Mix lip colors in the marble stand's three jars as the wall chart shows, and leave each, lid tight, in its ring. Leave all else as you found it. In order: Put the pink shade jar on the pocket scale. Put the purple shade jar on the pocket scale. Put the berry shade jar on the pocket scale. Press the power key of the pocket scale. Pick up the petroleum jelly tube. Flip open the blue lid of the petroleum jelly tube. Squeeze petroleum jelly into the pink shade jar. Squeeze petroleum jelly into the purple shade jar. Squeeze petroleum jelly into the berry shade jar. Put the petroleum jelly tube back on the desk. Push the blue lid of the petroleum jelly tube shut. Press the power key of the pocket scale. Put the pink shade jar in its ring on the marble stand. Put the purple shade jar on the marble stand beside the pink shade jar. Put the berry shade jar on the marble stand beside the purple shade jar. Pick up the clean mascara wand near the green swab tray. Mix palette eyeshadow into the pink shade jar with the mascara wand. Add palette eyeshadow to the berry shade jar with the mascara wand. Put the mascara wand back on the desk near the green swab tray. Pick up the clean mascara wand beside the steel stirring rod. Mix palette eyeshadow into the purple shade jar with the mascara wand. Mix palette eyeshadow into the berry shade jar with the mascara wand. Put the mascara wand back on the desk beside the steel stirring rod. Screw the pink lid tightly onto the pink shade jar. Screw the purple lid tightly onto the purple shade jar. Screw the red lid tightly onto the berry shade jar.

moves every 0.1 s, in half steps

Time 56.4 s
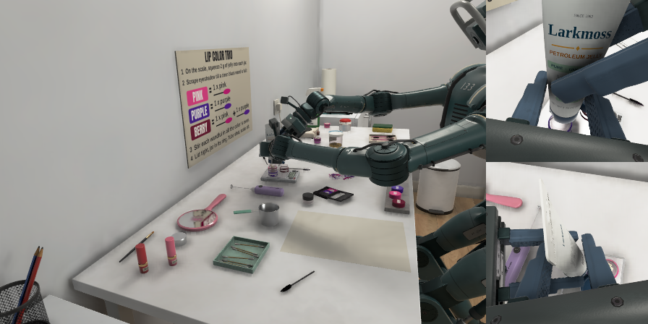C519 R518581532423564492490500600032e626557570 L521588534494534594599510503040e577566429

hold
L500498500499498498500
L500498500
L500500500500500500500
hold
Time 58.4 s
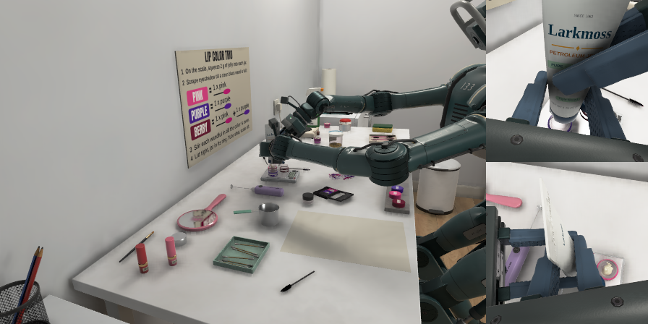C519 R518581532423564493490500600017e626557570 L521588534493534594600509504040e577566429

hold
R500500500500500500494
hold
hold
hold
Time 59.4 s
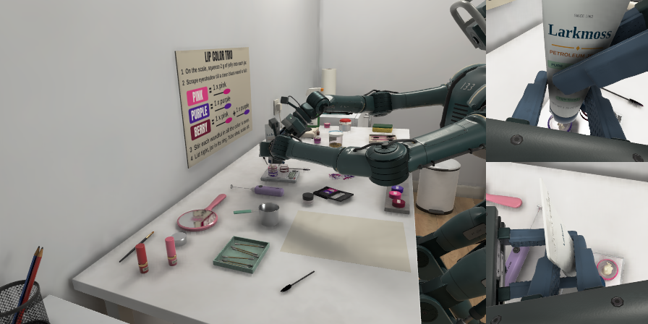C519 R518581532423564493490500600016e626557570 L521588534494534594600509504040e577566429

hold
hold
hold
hold
hold
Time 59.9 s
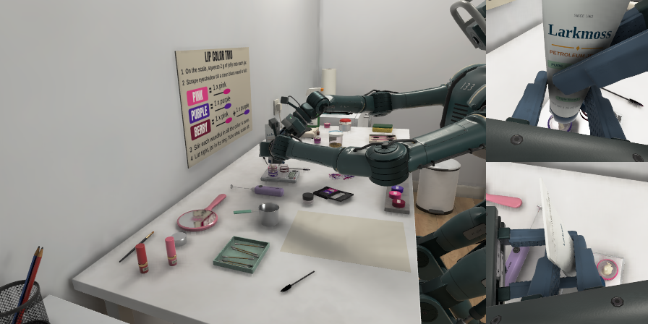C519 R518581532423564493490500600016e626557570 L521588534494534594600509504040e577566429

hold
hold
hold
hold
hold
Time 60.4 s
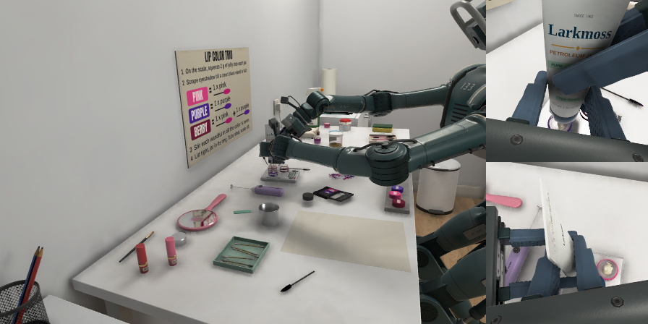C519 R518581532423564493490500600016e626557570 L521588534494534594600509503040e577566429

hold
hold
hold
hold
hold
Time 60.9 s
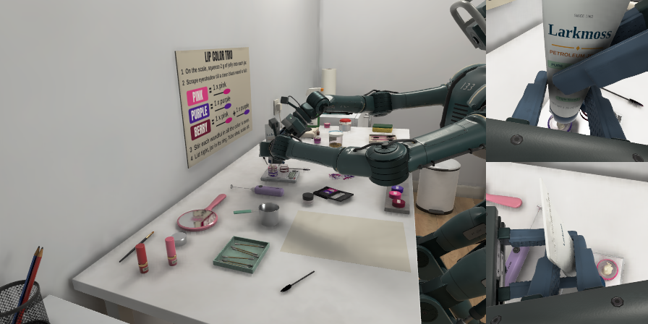C519 R518581532423564493490500600016e626557570 L521588534494534594600509503040e577566429

hold
hold
hold
hold
hold
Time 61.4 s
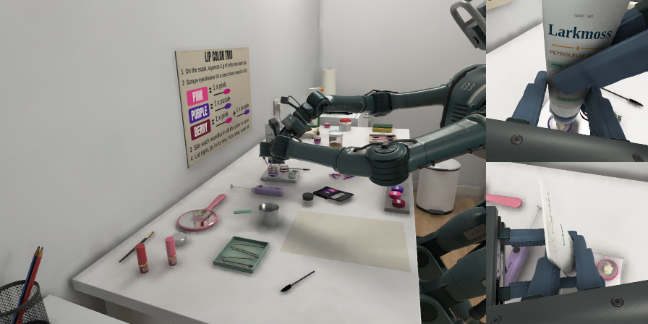C519 R518581532423564493490500600016e626557570 L521588534494534594600509503040e577566429

hold
hold
hold
hold
hold
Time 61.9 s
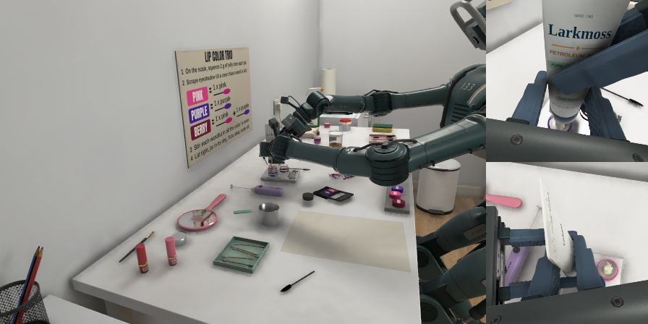C519 R518581532423564493490500600016e626557570 L521588534494534594600509503040e577566429

hold
hold
R500500500500500500516
hold
hold
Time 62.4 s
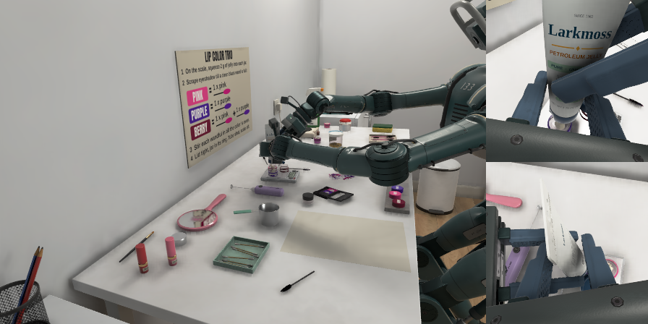C519 R518581532423564493490500600032e626557570 L521588534494534594600509503040e577566429

hold
hold
hold
hold
hold
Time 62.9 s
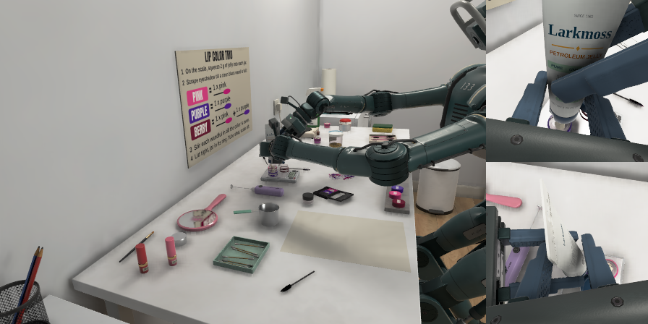C519 R518581532423564493490500600032e626557570 L521588534494534594600509503040e577566429

hold
hold
hold
hold
hold
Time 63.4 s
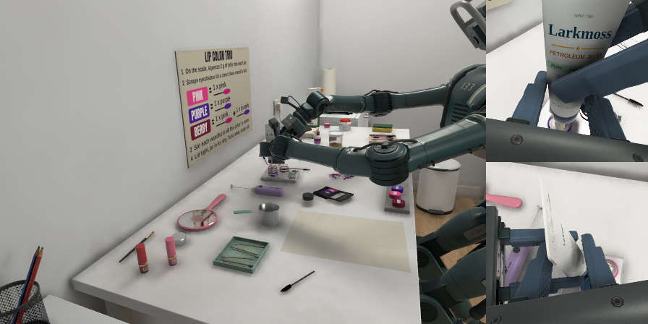C519 R518581532423564493490500600032e626557570 L521588534494534594600509503040e577566429

hold
hold
hold
hold
hold
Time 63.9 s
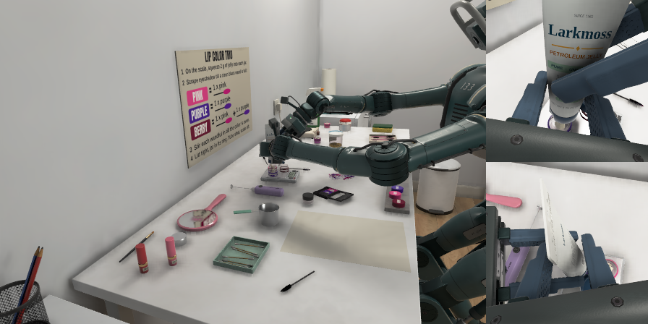C519 R518581532423564493490500600032e626557570 L521588534494534594600509503040e577566429

R505494504 L506492506
R514490510 L514488510
R524488518 L524488518
R530494523 L533492524
R532500527499498498500 L535498527
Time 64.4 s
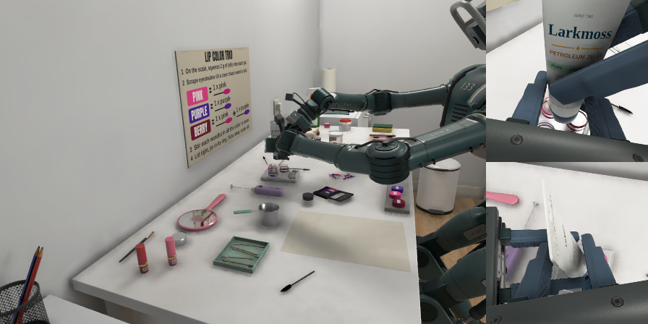C519 R523579536423564492490500600032e629558576 L527586538493534594599509504040e577564428

R532506527 L534504526e499494498
R525510519 L526510521503500501500e500498500
R518512512 L516512513e501502502
R509508506 L509510506e501504502
R502504503 Le500502500
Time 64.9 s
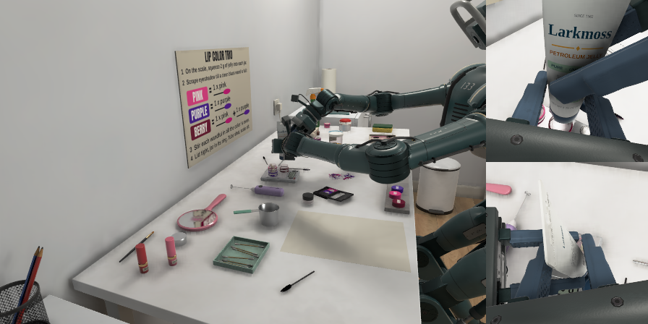C519 R528581540424564492490500599032e633560583 L532588542493533594599510504040e577564428

hold
hold
hold
hold
R500500500500500500494
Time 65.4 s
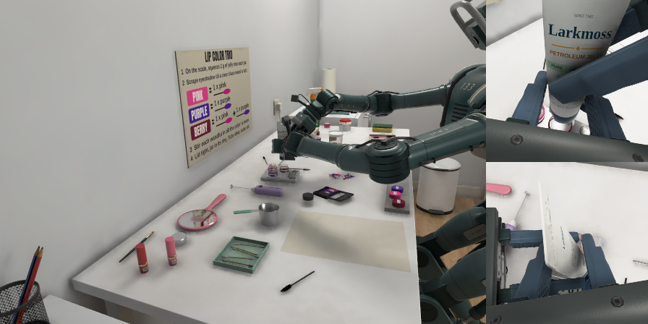C519 R528581540424564492490500599031e633560583 L532588542493533594599510504040e577564428

hold
R500500500500500500494
hold
R502500499500500500494
hold
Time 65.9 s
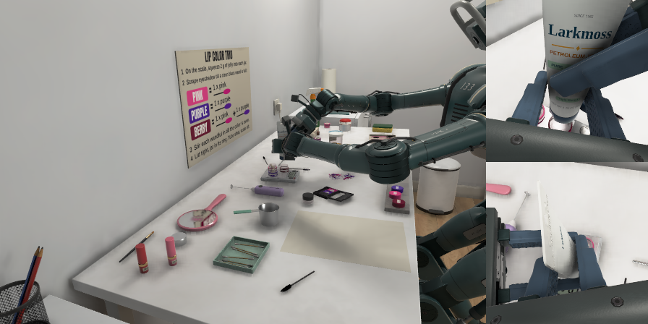C519 R528581540424564492490500599020e633560583 L532588542493533594599510504040e577564428

R499500498500500500494
hold
R500500500
hold
R500500500500500500494
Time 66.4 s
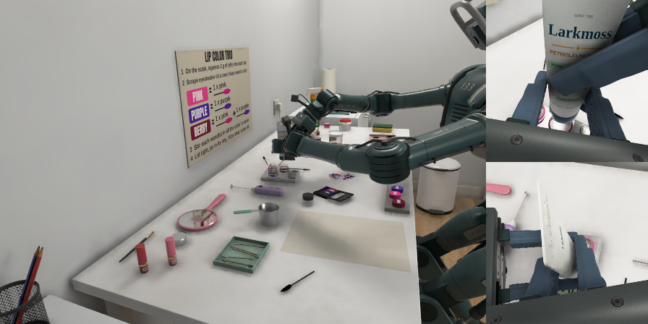C519 R528581540424564492490500599017e633560583 L532588542493533594599510504040e577564428

hold
hold
hold
R502500499500500500494
hold
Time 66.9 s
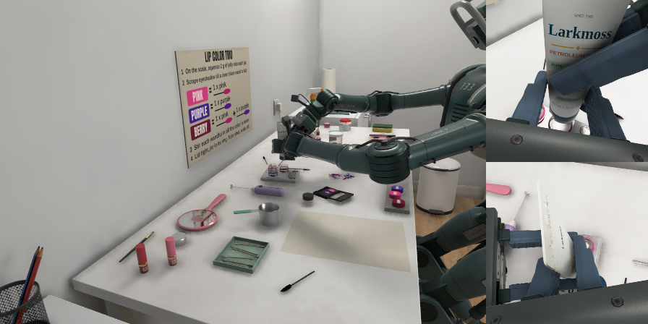C519 R528581540424564492490500599016e633560583 L532588542493533594599510504040e577564428

hold
hold
hold
hold
hold
